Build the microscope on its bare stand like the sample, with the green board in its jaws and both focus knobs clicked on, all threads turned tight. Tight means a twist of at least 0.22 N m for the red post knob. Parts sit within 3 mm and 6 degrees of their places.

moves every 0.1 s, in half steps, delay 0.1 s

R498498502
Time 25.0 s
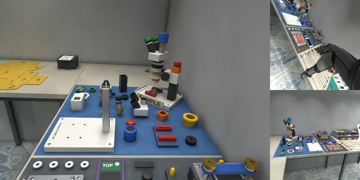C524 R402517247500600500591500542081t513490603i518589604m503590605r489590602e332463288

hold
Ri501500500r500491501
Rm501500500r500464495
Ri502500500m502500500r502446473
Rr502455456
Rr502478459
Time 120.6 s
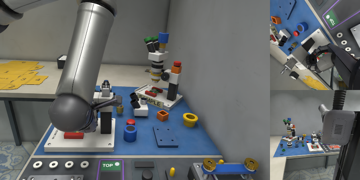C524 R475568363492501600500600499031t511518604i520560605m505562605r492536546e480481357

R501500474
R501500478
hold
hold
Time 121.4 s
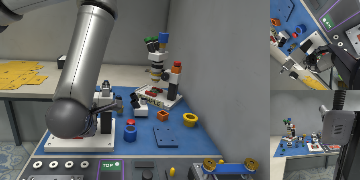C524 R476568359492501600500600499031t512518604i520561605m505562605r492536546e481483356

R497498514
R497498518
R497498520
R497498518
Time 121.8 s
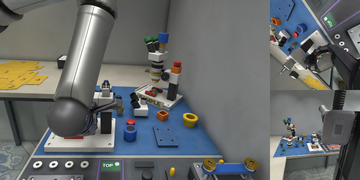C524 R476568361492500600500600500031t513518604i520561605m505562605r492536546e481482356

R497498514
hold
R498498504
hold
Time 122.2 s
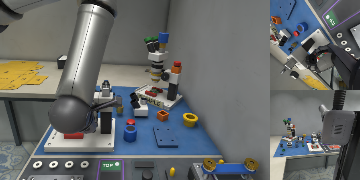C524 R475568362492500600500600500031t513518604i520561605m505562605r492536546e480481357

hold
R498498508t503531489i498484496m500484495r500500501
R497498512t506545475i497476491m500476489
R497498518t507547472i497474490m500475488
R497498518t507548471i497473490m498473488
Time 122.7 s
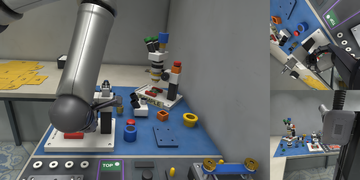C524 R475568363492500600500600500029t512519604i520560605m507561605r492536547e480481357

R497498520498498500500
R497500520t511548470
R497500520m493471486
R495500522t520546471m493470485r500501499
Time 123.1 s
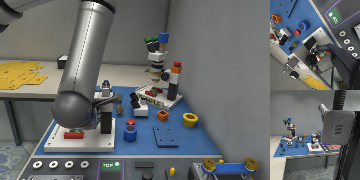C524 R475568366491501600500600499023t502521603i529553604m511562605r492536547e480479359

R495500526
R496500530t521547469i488479490m497471485
hold
Rt515547471i489482492m498474487
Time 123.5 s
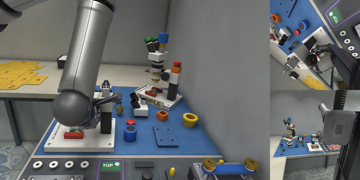C524 R475568367492501600501600499024t503520603i527554604m506560605r492537546e479478359

R495500526502500502500
hold
Ri496478491
hold
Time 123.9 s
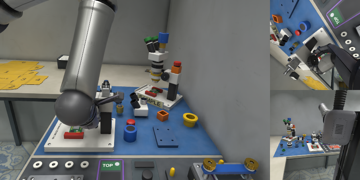C524 R476568367492501600501600499025t499519602i520555604m502560605r492537546e479478359

R491498519
R502500504500500500500t517547472i490484493m502475488
R504500498t509527491i493492497m502486495
R504500498t501500500i501499500m499499500
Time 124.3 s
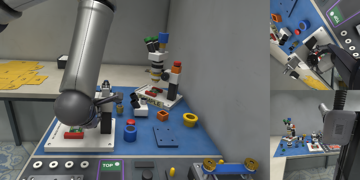C524 R476568367491501600500600499024t500520602i525553604m503560605r492537546e479479359

Rt501498500i503499499m499500500
Rt501497500i502501500m499502500
Rt501497500i502503500m499503500
Rt505492501i501510501m500508500r500499502
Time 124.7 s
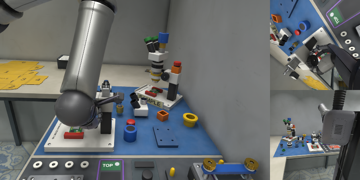C524 R476568367491501600500600499029t500516602i527554604m502562605r492537546e480479359

Rt510492502i497511501m502509500r500498505
Rt509496502i495510501m503505500r500498506
Rt507500501m503499500r500498506
Rt504502501i496502501m501496501r500499504
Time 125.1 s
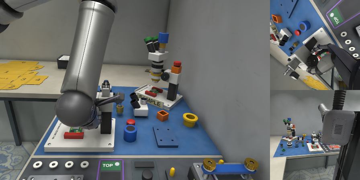C524 R476568367492501600500600499046t509509604i524565605m504570605r492535551e480479359

R500498492t503498500i496505500m501501500
R501498474r500500502
R512496455t501493500i498508500m500508500
R533492438t500488500i499513500m500512500
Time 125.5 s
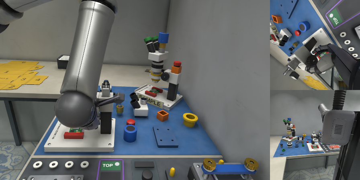C524 R476568364491501600500600499049t512509604i520570605m505570605r492534555e480480358

R560486433t500489500
R590480431i500507500
R617478438
R639478448
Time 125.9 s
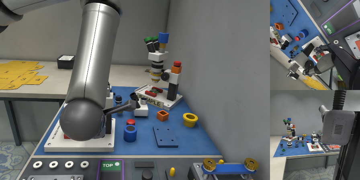C524 R487566353491501600500600499071t512497604i520582605m505581605r492534556e481485355

R656480466498498496500
R669484485494496492500
R669490509485486481500
R660494529474474467500
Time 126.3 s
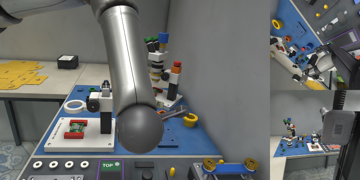C524 R512563347489503599502600497072t512497604i520582605m505581605r492534556e482491350

R641498547466462456500
R621502558459456448500
R602506563457454446500
R586506567455454444500
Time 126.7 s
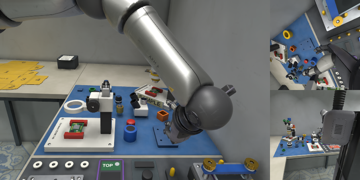C524 R534564353471526592527595482072t512497604i520582605m505581605r492534556e483494351

R576508570455454444500
R568512574455452444500
R560514581455450444500
R555518585453450444500
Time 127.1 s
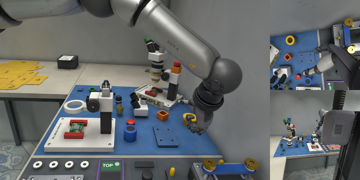C524 R547567364462558572560575472072t512497604i520582605m505581605r492534556e483493358

R549520590453450444500
R543524594453450444500
R539528594455450444500
R533530594455450446500
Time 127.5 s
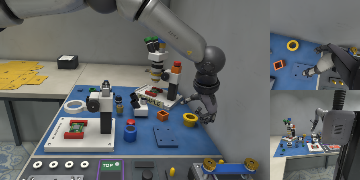C524 R556572377467585542586545477072t512497604i520582605m505581605r492534556e482491370

R527532591459454450500
R521532585463458454500
R514532577468464460500
R512532569472470465500
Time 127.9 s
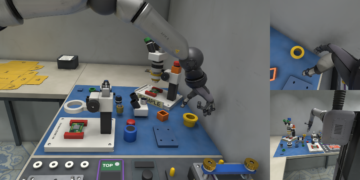C524 R562578391486598514599515494072t512497604i520582605m505581605r492534556e480494382

R507530560479476473500
R504528546485484483500
R502524532
R503518520
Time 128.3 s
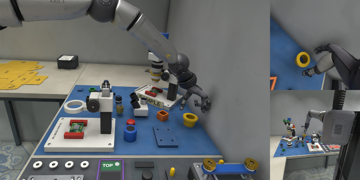C524 R563583400499600501600501506072t512497604i520582605m505580605r492534556e478500389

R503512510m501502500
hold
Rm501504499
hold
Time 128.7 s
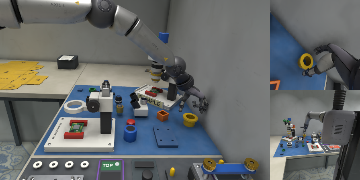C524 R563585401500600500600500507071t512497604i520582605m505579606r492534556e477503389

Rm501505499
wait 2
R504512498m501505499
R508524498m501506498
R508534498500500502500
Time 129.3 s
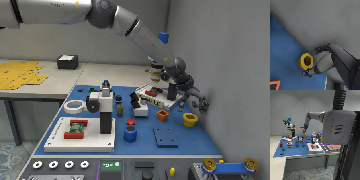C524 R563586401501600500600499507072t512497604i520582605m506580606r492534556e478504389

R508536496t500505500i500496500m500499499
R508532498t500513500i500488500m499489500
R508526496t500513500i500488500m499488500
R504514498t500510500i500490500m499495500
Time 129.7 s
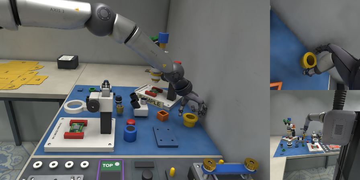C524 R564592401502600500600498507057t512504604i520575605m506572606r492534556e478510388

Rt501500500m500502500
Rt501505500i500499500m500497499
Rt501511500i500498500m500493499r500500498
Rt501517499i500495500m500490498
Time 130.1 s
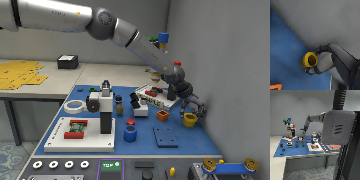C524 R564593401501600500600499507052t513505604i520569605m505570606r492534556e478511388

Rt501517499r500500497
Rt501518498i499494499m500490498
Rr500500498
R500490498r500500498
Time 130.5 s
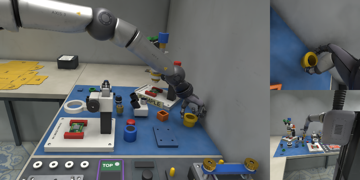C524 R564593401501600500600499507049t513507604i520568605m506569605r492534553e478511388

R498474498500500500500r500500498
R486450497500510500500
R464422492500530500500t500518499i500494500r500500498
R435400483500552502500
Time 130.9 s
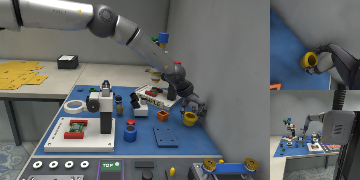C524 R564589401501600500600499505049t513507604i519568605m506569606r492534551e477503391

R413384475500572500500
R398376465500584498500t499517498r500501498
R390376462500590498500
R384384462500592498500
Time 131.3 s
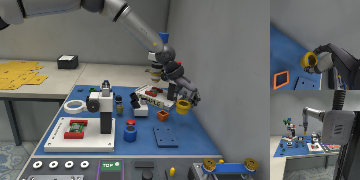C524 R550572398500600500595500468049t513507605i520568605m506570606r492534548e461488410

R380392462500592500500
R378402464498592500500m499489498r500501499
R376408465498592500500
R374416465498590500500e414504537
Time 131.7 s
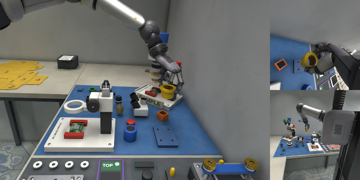C524 R531555392500600500568499426049t512507604i520568605m505570606r492535547e442486421

R374422465500590502500e425506528
R372430463500590502500e435502520
R372436465500592502500
R372446465500592502500
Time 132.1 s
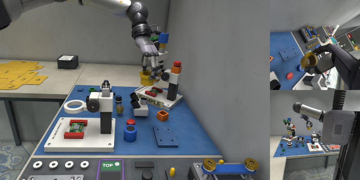C524 R511543387500600500524500403049t512507604i520568605m505570606r492536547e430486425

R372452465500592502500
R370464463500590502500
R370474463498590502500
R370490465498590502500e468506506
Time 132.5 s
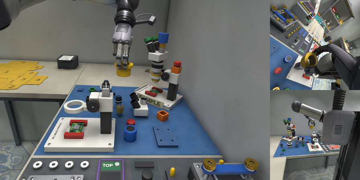C524 R491536381500600500475500403049t512507604i520568605m505570606r492536547e422485426

R370506465500590502500e470514508
R376532467500586502500
R384558470500578502500
R405580475500562502500
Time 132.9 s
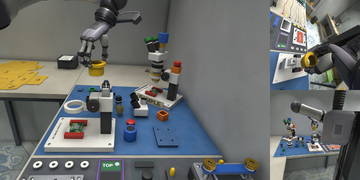C524 R471538376500600500432500426049t512507604i520568605m505570606r492536547e418488428

R431592482500540502500
R457586488
R476570493
R488546497
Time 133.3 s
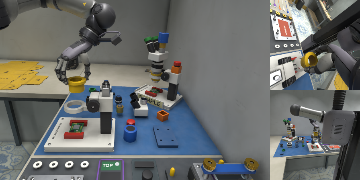C524 R460553373499600500418499443049t512507604i520568605m505570606r492536547e418494429

R494528498
R496514500
hold
R498502500
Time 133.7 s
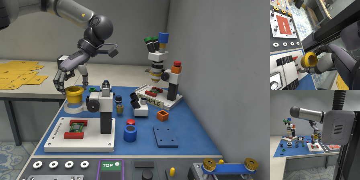C524 R459558373499600500417499444049t512507604i520568605m505570606r492536547e418496429

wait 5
R498498498
hold
hold
R494504500e498510500
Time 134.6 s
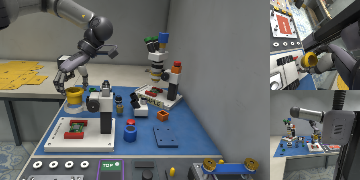C524 R459558373499600500417499444049t512507604i520568605m505570606r492536547e418496429

R492512504502500500500
R492518504
R494518502
R496518500
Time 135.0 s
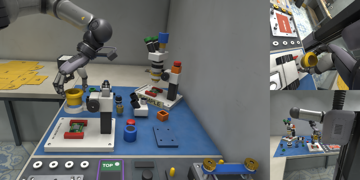C524 R458560373499600501417499444049t512507604i520568605m505570606r492536547e418498429

R498516500
R498514500
R498510500
R498506498
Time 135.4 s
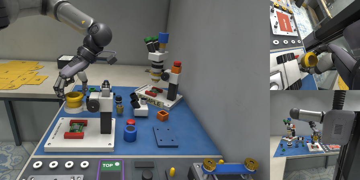C524 R458563374499600501417499444049t512507604i520568605m505570606r492536547e418499429

hold
hold
R498488498
R498476498
R498472498
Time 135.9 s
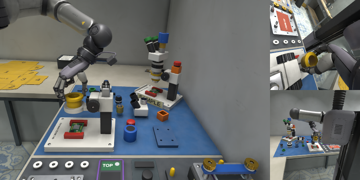C524 R458563373499600501417499444049t512507604i520568605m505570606r492536547e418498429

R496476498
R498486500
R498492500
hold
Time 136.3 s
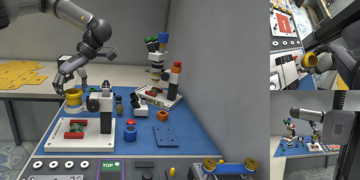C524 R458559373499600501417499444049t512507604i520568605m505570606r492536547e418497429

hold
hold
R498504500502500502500
R500512500
R500518500
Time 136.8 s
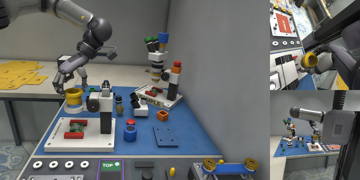C524 R458560373498600502417499444049t512507604i520568605m505570606r492536547e419497429

R500518500502500500500e508516500
R498516500
R496512500
R496508500
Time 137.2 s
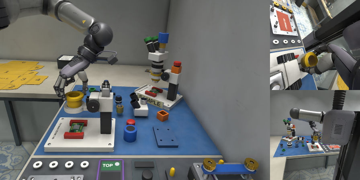C524 R458563374498600502417500444049t512507604i520568605m505570606r492536547e419499429

hold
hold
hold
hold
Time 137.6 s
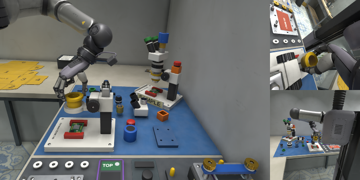C524 R458563374498600502417500444049t512507604i520568605m505570606r492536547e419499429

hold
R498488500
R498476500
R498472498
R498476498
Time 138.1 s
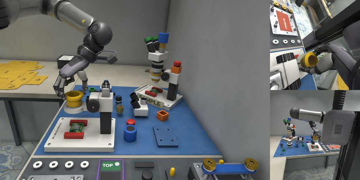C524 R458561374498600502417500444049t512507604i520568605m505570606r492536547e419497429

hold
hold
hold
hold
R496504500
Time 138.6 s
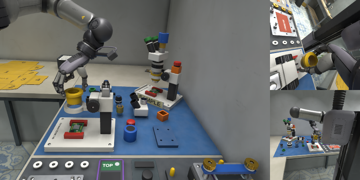C524 R458559373498600502417500444049t512507604i520568605m505570606r492536547e419496429

R496510500
R496516498
R496516498
R498516498
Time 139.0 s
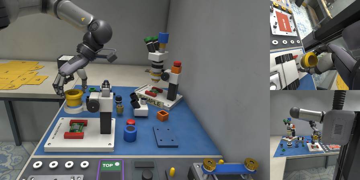C524 R458561373498600502417499444049t512507604i520568605m505570606r492536547e419497429

R498512500
R498508500
hold
hold
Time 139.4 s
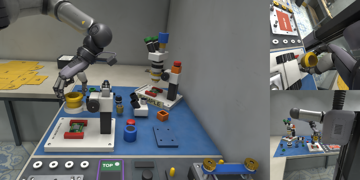C524 R458563373498600502417500444049t512507604i520568605m505570606r492536547e419498429

R498488500
R498476500
R498472500
R496478498t502518498i499494499m501490498
R498486498
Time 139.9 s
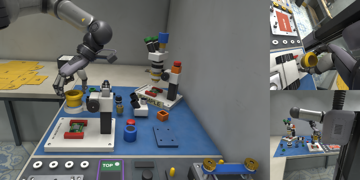C524 R458560373498600502417500444049t512507604i520568605m505570606r492536547e419496429

Re498504500
hold
R498498500
hold
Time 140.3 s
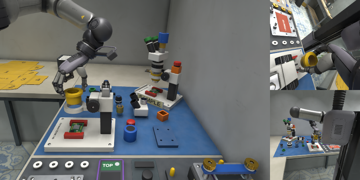C524 R458559373498600502417500444049t513507604i519568605m506570606r492536547e418497429

Rt500517498
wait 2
R500506500502500502500
R502512500504500502500
R502518500
R500520500
